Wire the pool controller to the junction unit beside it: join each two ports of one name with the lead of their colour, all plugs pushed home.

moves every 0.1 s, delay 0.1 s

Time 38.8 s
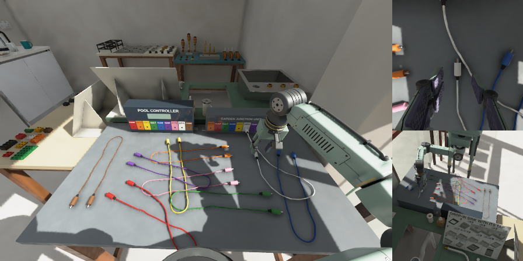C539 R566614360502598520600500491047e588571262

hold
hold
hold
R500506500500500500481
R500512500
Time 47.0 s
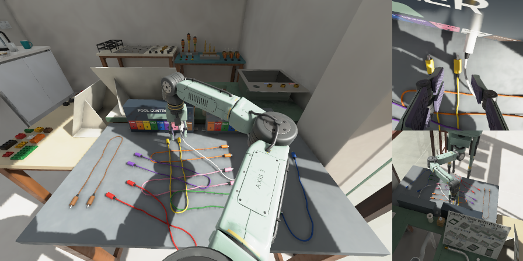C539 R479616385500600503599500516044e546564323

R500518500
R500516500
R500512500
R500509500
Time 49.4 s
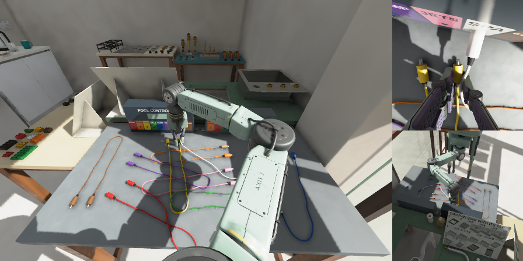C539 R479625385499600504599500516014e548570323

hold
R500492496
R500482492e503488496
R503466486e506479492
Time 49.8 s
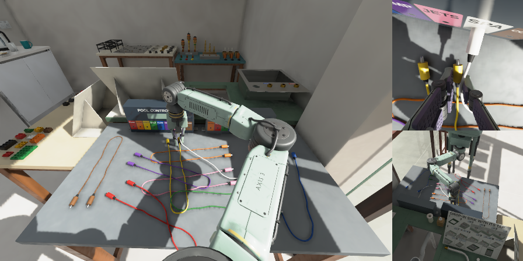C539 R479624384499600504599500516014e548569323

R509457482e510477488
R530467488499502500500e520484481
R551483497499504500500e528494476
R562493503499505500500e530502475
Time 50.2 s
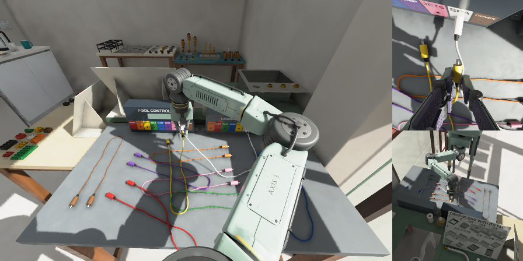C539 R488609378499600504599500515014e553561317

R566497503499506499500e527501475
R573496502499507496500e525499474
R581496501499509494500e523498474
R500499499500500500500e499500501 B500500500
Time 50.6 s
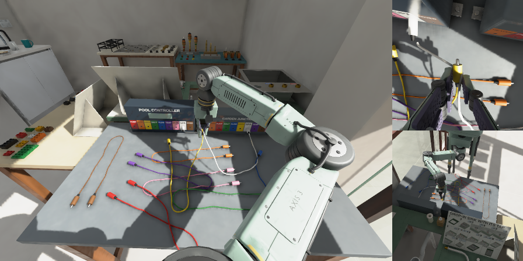C540 R510608381494600505599506513014e566563307

hold
hold
hold
hold
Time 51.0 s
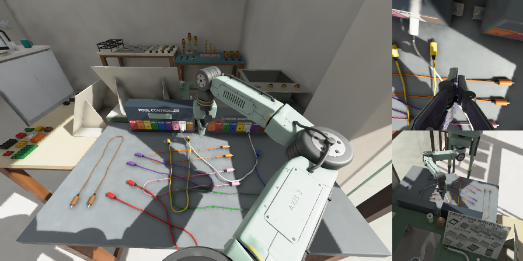C540 R506608381494600505599506514000e565564307

hold
hold
hold
hold
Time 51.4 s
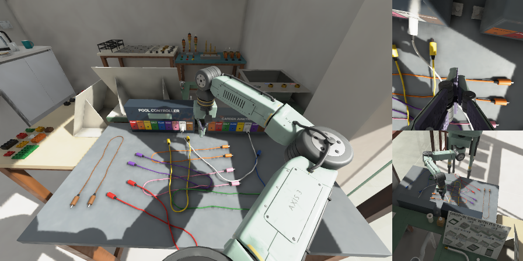C539 R506608381494600505599505513000e565563308

hold
R507499494500505500540
R515498489500512500540
R522498485500527499540
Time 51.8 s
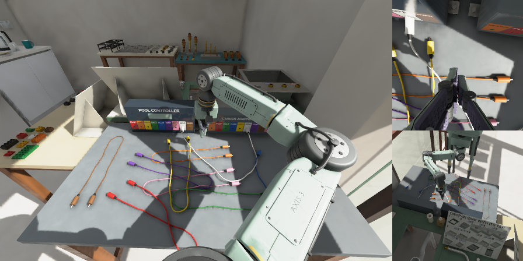C539 R509608379494600505600505508002e566563306

R525499483499541499540e514489478
R525500482498549499534e512484477
R525500482498551499500e510484478
R525500483498552499500e508485480
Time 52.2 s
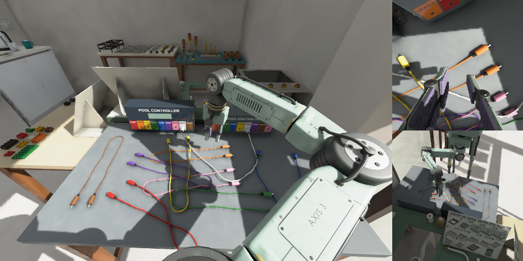C539 R519608372500600506585503448034e572559297

R525501483498553499500e508488480
R523507484498547500500e507491482
R520512486498538500500e507495484
R512515491499525500500e505500490
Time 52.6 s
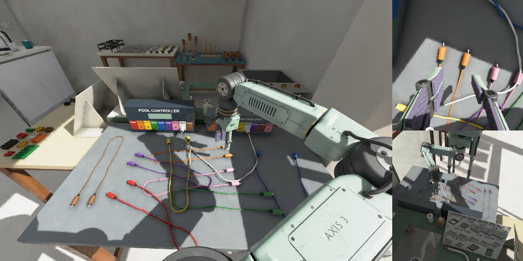C539 R530610364503600502527501404046e576554288

R504515496499512500500
R501509499
hold
hold
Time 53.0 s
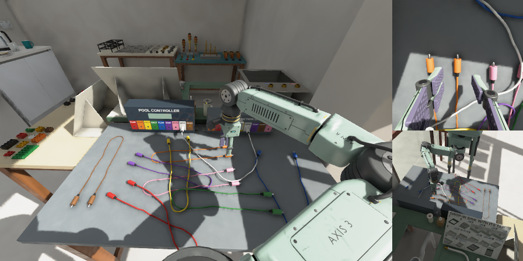C539 R532615362504600500511500401046e577555285

hold
hold
R500500501
R500499501
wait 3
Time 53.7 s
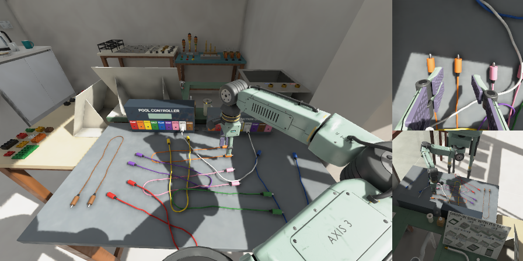C539 R532614363504600500511500401046e577555286

R500506500500501500475
R500513500
R501518500501502500500
R501520500
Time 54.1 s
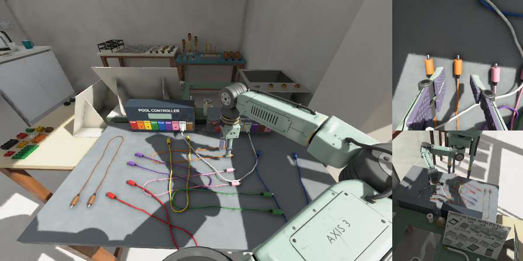C539 R532618363504600500510500400038e577556286

R500517500
R500514500e501505501
R500510499e500501500
R500505500
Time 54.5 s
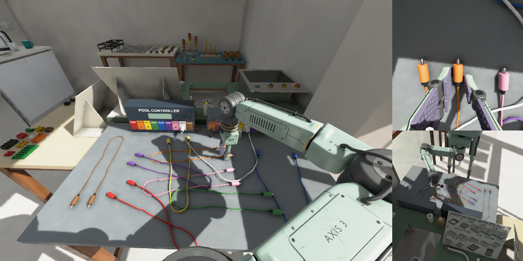C539 R532625363504600501509500400021e578559286

R500502500
R500502500500501500479
hold
hold
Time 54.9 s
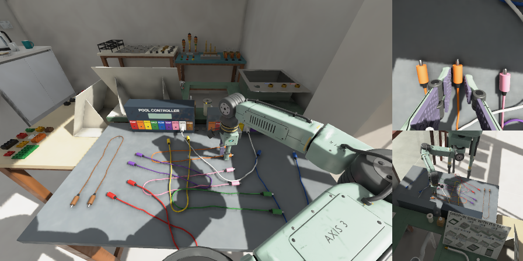C539 R532625363503600501508501400020e578559286

hold
hold
hold
hold
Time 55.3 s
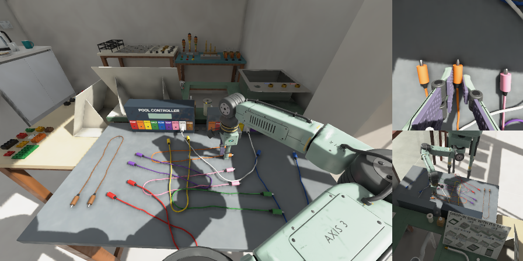C539 R532626363503600501508501400014e578559286

hold
hold
hold
hold
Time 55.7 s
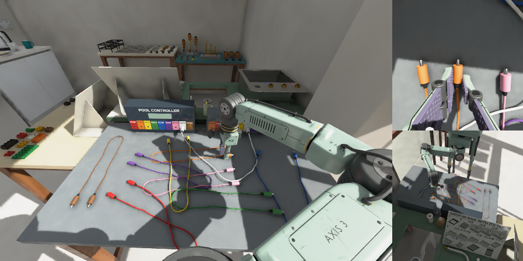C539 R532626363503600501508501400013e578559286

hold
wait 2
R500500500
R500493500
R500482501499498500500
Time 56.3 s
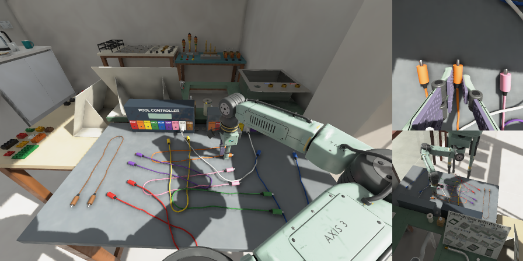C539 R532626363503600501508501400013e578559286

R503470503500488500500
R507463506500477500500
R512469511500469500500e498494501
R516480515499464500500e498500504
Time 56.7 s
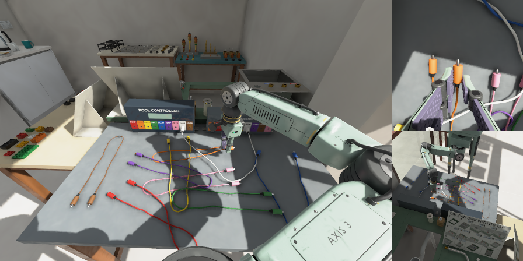C539 R533614364503600502526501403013e578556286

R519489518500461500500e499506506
R521495519500461500500e499509507
R522497520500461500500e498509509
R522499520500461499500e498510509
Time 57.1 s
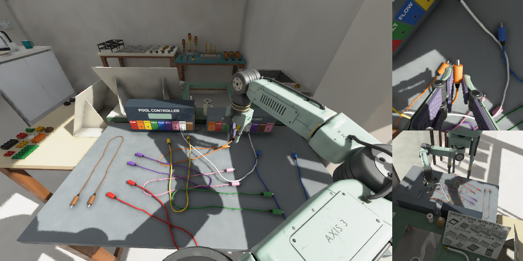C539 R541608372501600502573501432013e577558288

R523502522501461499500e497510511
R522505523501463500500e495510513
R518515524500474500500e493512515
R513524524500485499500
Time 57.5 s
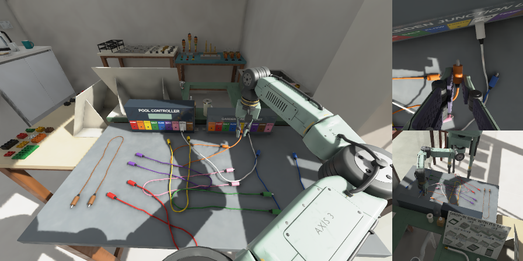C539 R551609381499600503599501484013e575563293

R507522518501493499500
R502515509
R500507503
hold
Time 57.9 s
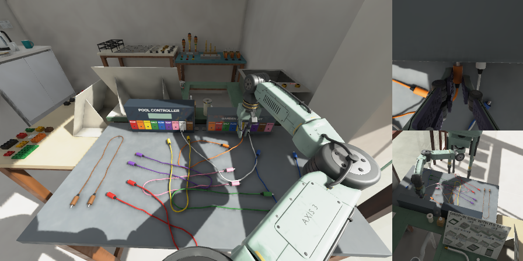C539 R555617389499600503600501498013e573568299

R500500500
hold
hold
hold
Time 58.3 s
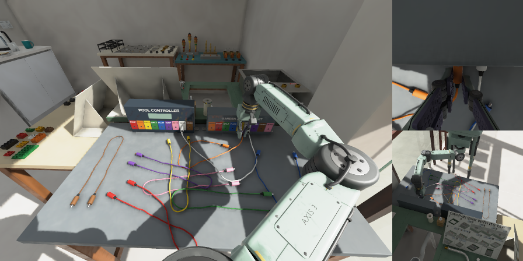C539 R555618389499600503600501497013e573568299

hold
hold
hold
hold
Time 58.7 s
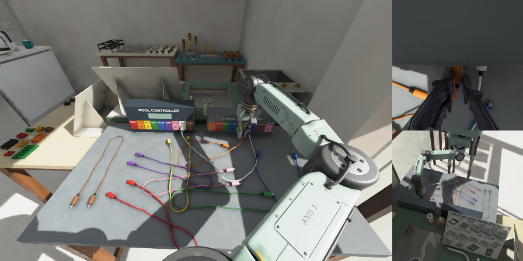C539 R555618389499600503600501497013e573568299

hold
hold
hold
R500500501
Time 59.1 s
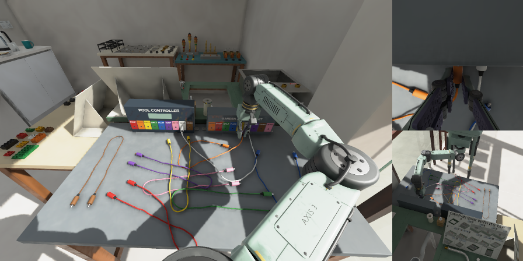C539 R555618389499600503600501497013e573568299

R500500504
R500500507
R500500508
R500500509
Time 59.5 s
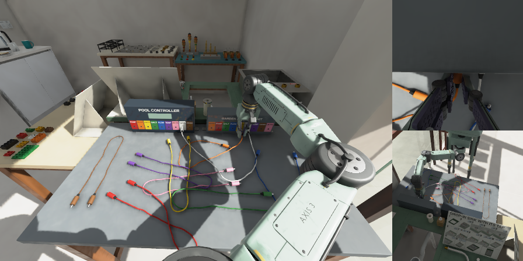C539 R555618390499600503600501497013e572568300

R500500510501500499500
R500500511
R500500510502500500500
R500500509
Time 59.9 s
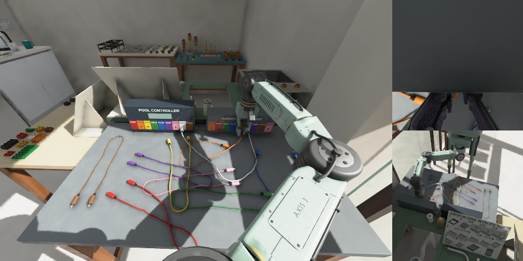C539 R555618394500600503600500497013e569569304

hold
hold
R500500507
hold
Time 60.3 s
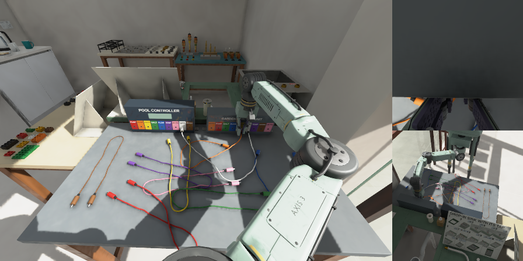C539 R555618395500600502600500498013e569569305

hold
hold
R500500504502500500500
R500500501500500500514
hold
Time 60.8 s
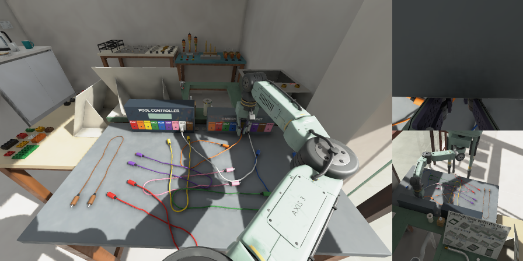C539 R555617394500600502600500498013e569569305

hold
R500500499
R500500499
hold
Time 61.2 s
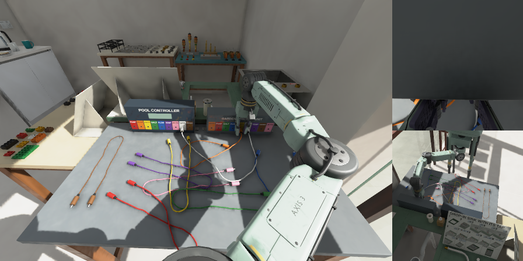C539 R555617394500600502600500498027e568569305

R500499500e500496499
R500492497e501492497
R497484493
R482478488501499500500
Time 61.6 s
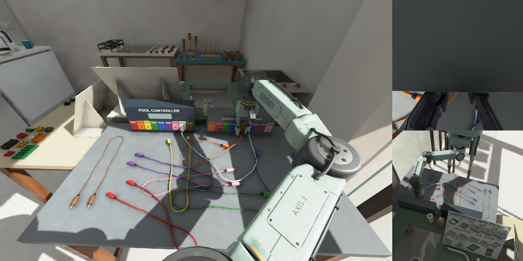C539 R555615394500600502600500498027e569567304

R466477484501497500519
R454485485502495500500e502490494
R447495486503494501500e500494498
R443499487503493501500e498499502
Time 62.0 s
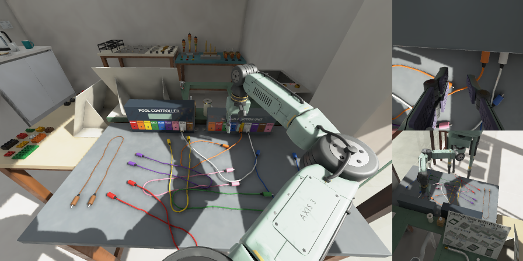C539 R542608388500600505600500502031e570563301

R443499487503493501500e495499506
R442500487503493501500e492499510
R443500487503493501500e490499512
R442499487503492501500e488497513
